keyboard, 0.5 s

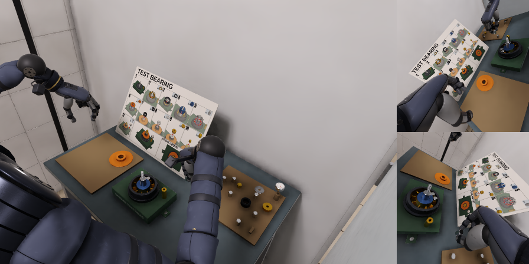R 5 637 585, 1 100 0, -40 0 92, 2, tips 15 34 125, 16 60 126, 6 44 69, -10 41 61, -22 40 56. L -370 554 759, 0 100 0, -94 0 -34, 47, tips 15 -16 125, 24 -78 126, 7 -78 125, -10 -40 66, -21 -39 59. Base. Camera 1568, 4 62 79, 100 -6 0

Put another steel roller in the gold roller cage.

R> a106 f1 w1 q3 x2
